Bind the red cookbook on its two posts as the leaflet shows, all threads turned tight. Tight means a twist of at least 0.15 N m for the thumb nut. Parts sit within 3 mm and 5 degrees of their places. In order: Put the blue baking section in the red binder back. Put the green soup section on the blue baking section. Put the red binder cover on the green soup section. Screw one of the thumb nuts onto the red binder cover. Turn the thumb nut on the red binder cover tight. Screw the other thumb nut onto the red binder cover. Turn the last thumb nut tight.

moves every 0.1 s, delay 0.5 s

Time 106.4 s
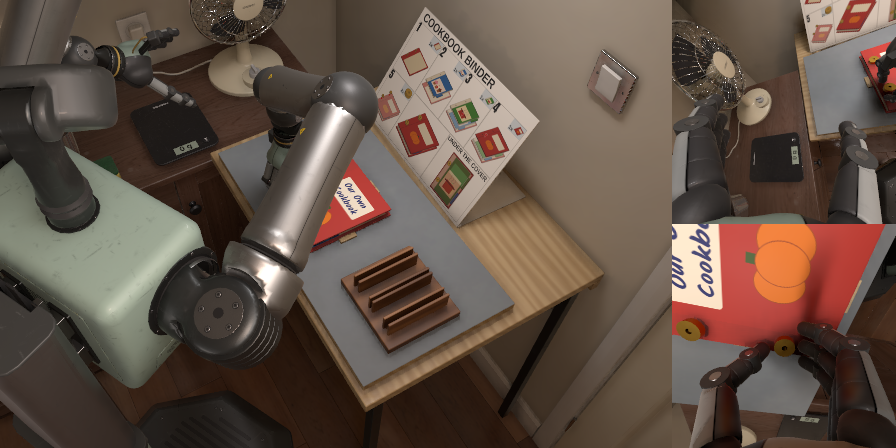C553 R478779491500600500437500422032t500474645i523524647m500524646r477524647e505665433 L422725524560558555535543417126t500576645i523426647m500426647r477426647e409621460

R500499499501445500500e499501501
R500499499501445500500e499501501
R500499499500446500500e499502501
R500499498500445500500e499501501
R500499498500445500500e498500501
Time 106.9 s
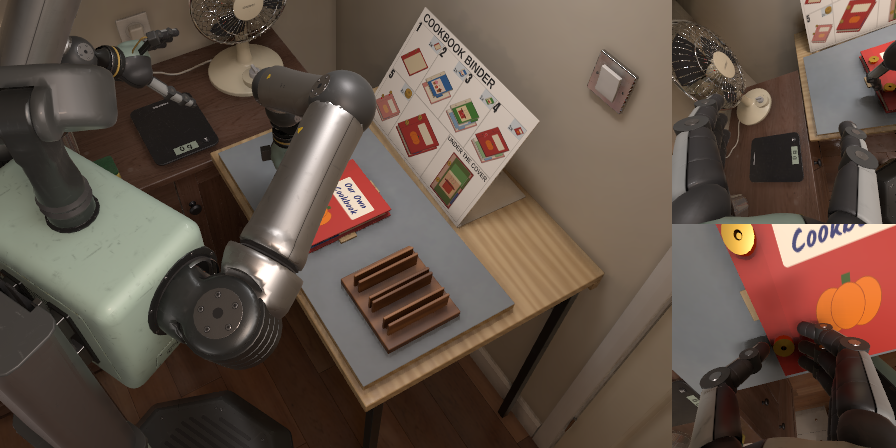C553 R478779491500600499535499406032t500474645i523524647m500524646r477524647e504665433 L421725524560558555535543417126t500576645i523426647m500426647r477426647e409621460

R500499499500445500500
R500499499500445500500
R500499499500449500500
R500503498500468500500
R501505499501489500500
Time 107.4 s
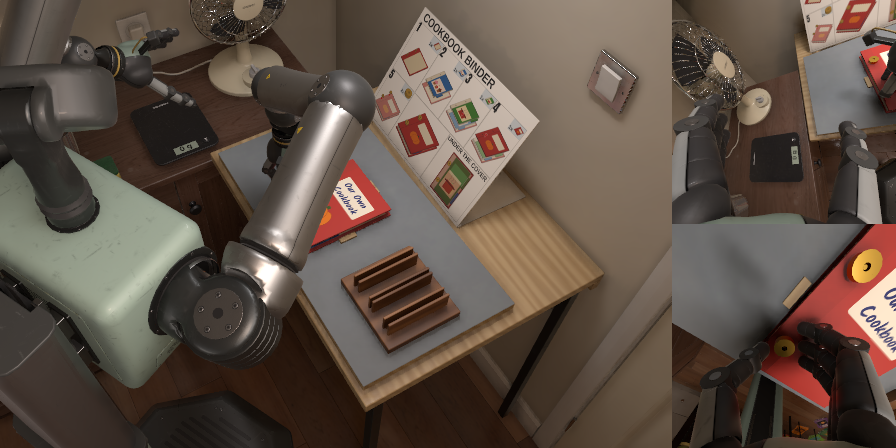C553 R478779491500600500599500484032t500474645i523524647m500524646r477524647e504665433 L421725524560558555535543417126t500576645i523426647m500426647r477426647e409621460

R500504499
hold
hold
hold
R500499499500502500500t500503500i500496500m500497500r500497500
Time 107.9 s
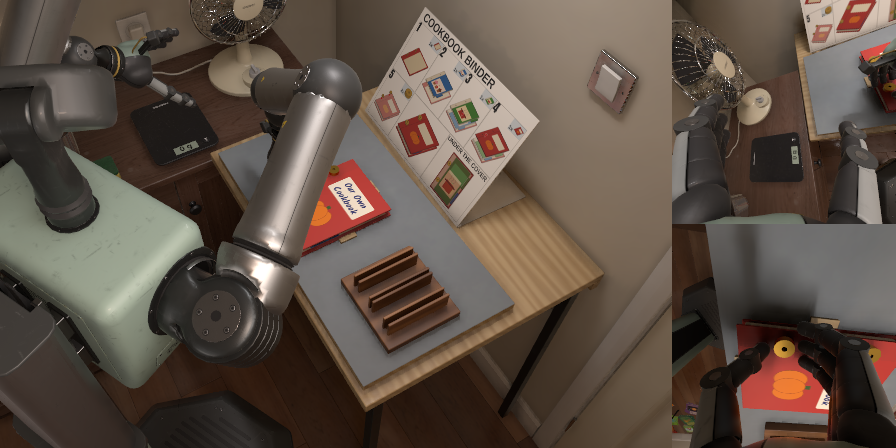C553 R478780491501600500574500567032t500474645i523524647m500524646r477524647e499660433 L421725524560558555535543417126t500576645i523426647m500426647r477426647e409621460

R500498499500504500500t500504500i500495500m500495500r500495500
R500498499500507500500t500504500i500495500
R500498498500512500500t500504500i500496500m500495500r500495500
R501498498500527500500t500502500i500499500m500499500r500500501
R501499498500543500500t500509497i500495498m500495498r500496498
R500499498500550500500t500516494i500491497m500491497r500492497
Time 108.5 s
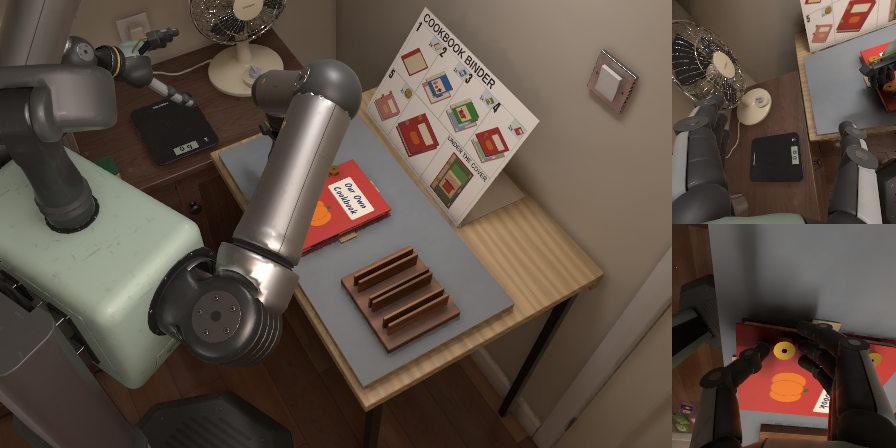C553 R478780491500600500574500568031t500475645i523523647m500524646r477523647e499660434 L421725524560558555535543417126t500576645i523426647m500426647r477426647e409621460

R500499498500552500500t500516494i500491497m500491497r500491497
R501499499500552500500t500513495m500490497
R502499499500551500500t500511496
R502499498500551500500t500509497i500499500m500491498r500500501
R502499498500551499500t500507498i500501501m500492498r500501501
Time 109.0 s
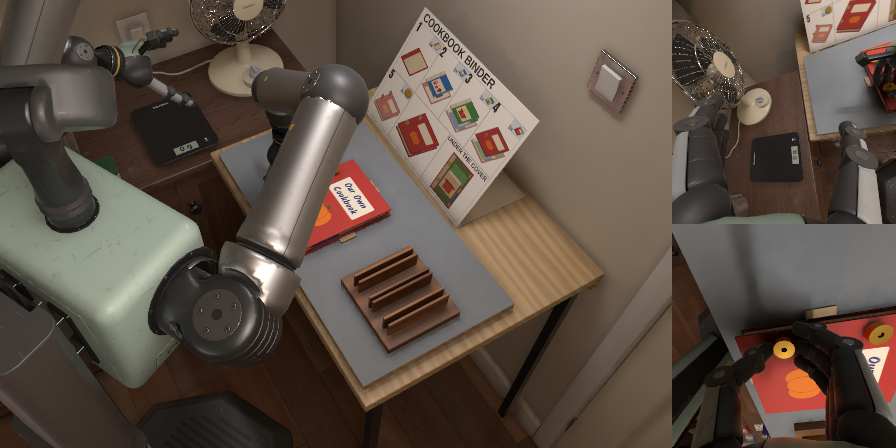C553 R478780491500600499595500532022t500480644i523518647m500519646r477518647e503663433 L421725524560558555535543417126t500576645i523426647m500426647r477426647e409621460

R502499498500552499500t500505498i500502501m500493498r500502501
R501499498500552500500t500504499i500503502m500494499r500503501
R501499497500552500500t500503499i500503501m500496499r500503501
R501500497500551500500t500502500i500503501r500503501
R501500498500552500500t500502500r500503501e501506500
